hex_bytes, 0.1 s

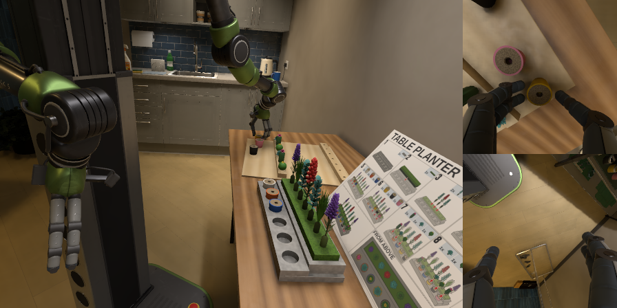R -281 334 345, -9 93 -35, 62 -22 -76, 126, tips 0 -75 146, 12 74 147, -12 74 147. L 164 407 1197, 0 100 0, -67 0 74, 47, tips 0 33 145, 12 -31 146, -12 -31 146. Base. Camera 453, 3 40 92, 100 -6 0

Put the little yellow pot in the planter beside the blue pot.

800800800800800800000800800800800800800800800800800800800800800800A0E800800800800800800800800800800800800
